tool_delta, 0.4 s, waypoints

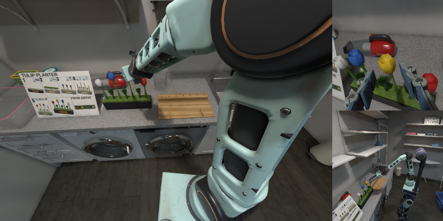R -205 354 551, -45 56 70, 84 0 55, 48. Base. Camera 651, 0 77 64, 100 0 0

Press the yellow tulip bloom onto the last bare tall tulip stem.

R499500499500499500500 B500500500
